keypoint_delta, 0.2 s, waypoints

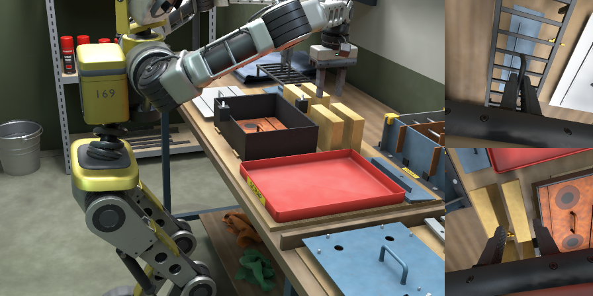R 287 432 1274, 0 100 0, -95 0 -30, 44. L 219 454 1656, 0 100 -1, -95 0 -30, 7. Base. Camera 601, 1 43 91, 100 -2 0

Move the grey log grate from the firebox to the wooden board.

R499501499501499501501499501 L500537498508500505493500500 B500500501
